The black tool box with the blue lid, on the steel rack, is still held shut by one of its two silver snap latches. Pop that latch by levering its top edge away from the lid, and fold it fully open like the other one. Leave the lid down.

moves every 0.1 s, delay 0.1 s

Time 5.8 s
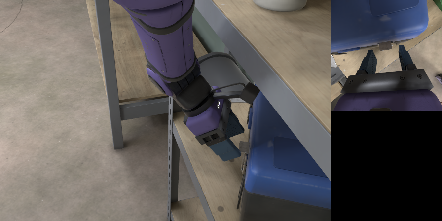C539 R535622371562577482472500404056e481504318

R504504499
R502501500
R500500500
hold
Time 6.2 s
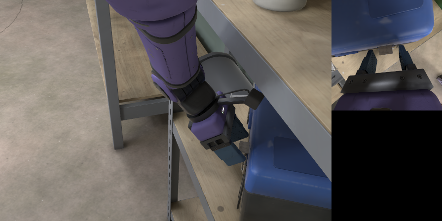C539 R537625371562576482472500404056e481506319

hold
R499499500500500500460
R499499500500500500460
R500499500500500500460
R500499500500500500465
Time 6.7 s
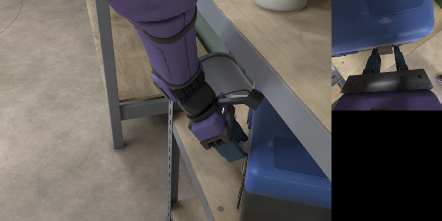C539 R537625371562576482472500404030e481507319

hold
hold
R499500500499500498500
R498500500498500494500
R496501500497500490500
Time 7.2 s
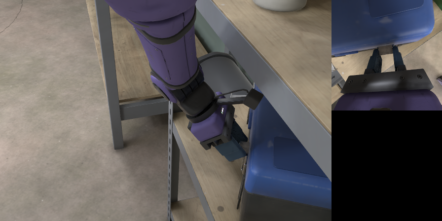C539 R537625371564575482473500404030e481507319

R494502501496500487500
R493503501496500484500
R494503501496500483500
R495504501495500482500
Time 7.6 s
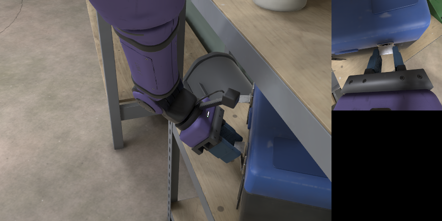C539 R535626371579558478473500404030e480510325

R495505501495500482500
R495506501495500482500
R496506501495500483500
R495507501497500488500
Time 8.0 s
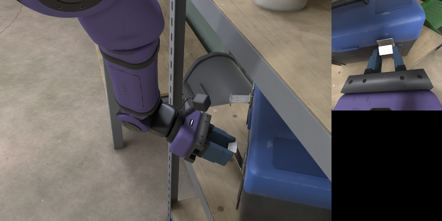C539 R533627372590535475473500404030e476520335

R494509501499500495500
R493513501
R493516501
R493519501
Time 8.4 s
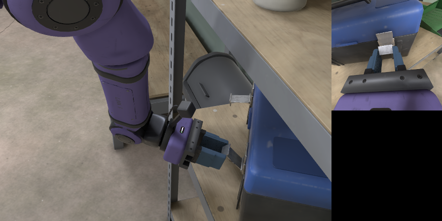C539 R530631373594523474473500404030e473527339

R496518500
R498518500
R499516499
R500513499
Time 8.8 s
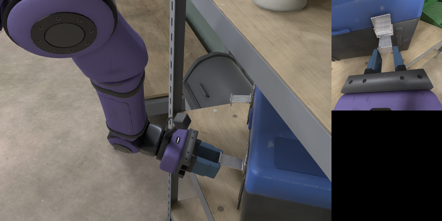C539 R529639373594523474473500404030e471534341

R500509499
R500506499
R499505499
hold
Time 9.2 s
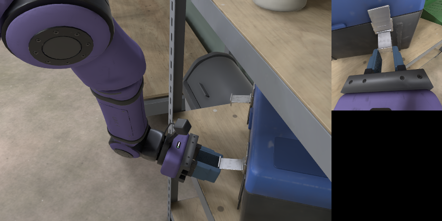C539 R529641373594523474473500404030e470538341

hold
R499504499500500502540
R499504499500500502540
R497502500500500503540
R495495501501500503540
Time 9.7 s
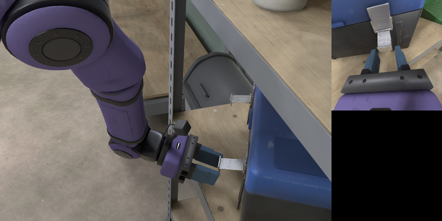C539 R529642373594523474473500404051e469538341

R489489503502500504524
R483484504502500507500
R478476506502500509500
R477469506503501511500
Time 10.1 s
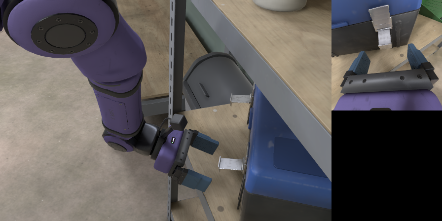C539 R524639374592530474473500404094e472532340

R481467505503501510500
R486471504502500508500
R491479502501500506500
R495487501
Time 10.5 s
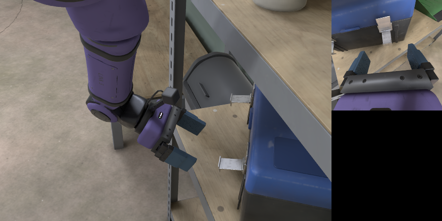C539 R516626377587544476473500404094e476516335

R498493501500500501500
hold
hold
hold
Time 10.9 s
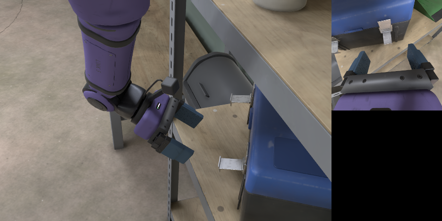C539 R515623377585546476473500404094e477512334

hold
hold
hold
hold
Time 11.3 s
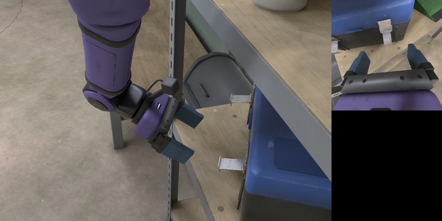C539 R515623377585546476473500404094e477512334

hold
hold
hold
hold
